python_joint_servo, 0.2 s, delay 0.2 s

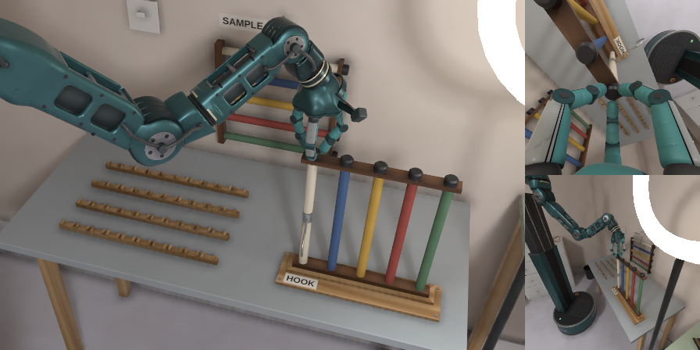R joints 7 37 83 -10 -81 -167, 618 -87 1073, 0 0 -100, -92 38 0, 21, tips 0 -19 152, 16 9 153, -17 10 152. Torso joints 820. Base. Camera -9 -744 1759, 47 61 -64, 80 -59 2
arm.servo_j([0.126, 0.644, 1.453, -0.174, -1.422, -2.910])
arm.gripper.move(0.021)
arm.move_thumb(0.000, -0.019, 0.152)
arm.move_index(0.016, 0.009, 0.153)
arm.move_middle(-0.017, 0.010, 0.152)
torso.move(0.820)
base.move(0.000, 0.000, 0.000)

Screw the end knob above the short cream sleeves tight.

arm.servo_j([0.073, 0.687, 1.356, -0.446, -1.503, -2.494])
arm.gripper.move(0.003)
arm.move_thumb(0.000, -0.013, 0.150)
arm.move_index(0.008, 0.004, 0.149)
arm.move_middle(-0.009, 0.005, 0.149)
